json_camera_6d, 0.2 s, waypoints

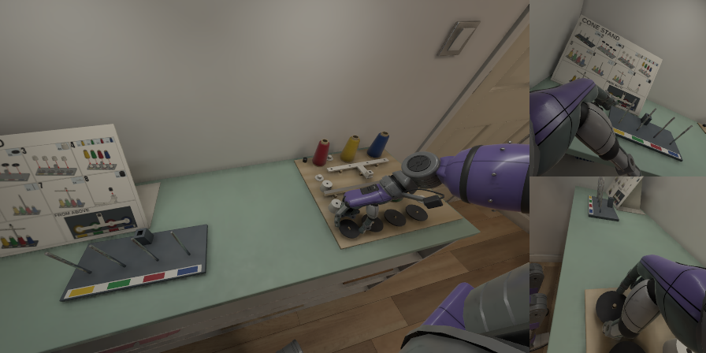R 244 142 506, -10 88 46, -96 -21 20, 32, tips 15 15 124, 15 79 125, 6 44 70, -10 40 62. L -463 262 184, 73 1 69, 55 60 -58, 96, tips 15 12 123, 21 -106 124, 4 -106 125, -13 -107 122. Base. Head -29 46. Camera 490, 0 -70 -72
{"right": {"position": [0.244, 0.142, 0.506], "rotation": [-0.273, 0.421, -0.865, -0.957, -0.209, 0.200], "gripper": 0.032, "thumb": [0.015, 0.015, 0.124], "index": [0.015, 0.079, 0.125], "middle": [0.006, 0.044, 0.070], "ring": [-0.010, 0.040, 0.062]}, "left": {"position": [-0.463, 0.262, 0.184], "rotation": [0.418, -0.799, -0.432, 0.546, 0.601, -0.583], "gripper": 0.096, "thumb": [0.015, 0.012, 0.123], "index": [0.021, -0.106, 0.124], "middle": [0.004, -0.106, 0.125], "ring": [-0.013, -0.107, 0.122]}, "base": [0.000, 0.000, 0.000], "head": [-0.506, 0.800]}

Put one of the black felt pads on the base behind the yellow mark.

{"right": {"position": [0.244, 0.133, 0.496], "rotation": [-0.276, 0.423, -0.863, -0.957, -0.206, 0.205], "gripper": 0.017, "thumb": [0.015, 0.026, 0.123], "index": [0.016, 0.066, 0.124], "middle": [0.006, 0.044, 0.067], "ring": [-0.010, 0.040, 0.059]}, "left": {"position": [-0.462, 0.261, 0.184], "rotation": [0.418, -0.799, -0.432, 0.546, 0.601, -0.583], "gripper": 0.096, "thumb": [0.015, 0.012, 0.123], "index": [0.021, -0.106, 0.124], "middle": [0.004, -0.106, 0.125], "ring": [-0.013, -0.107, 0.122]}, "base": [0.000, 0.000, 0.000], "head": [-0.503, 0.799]}
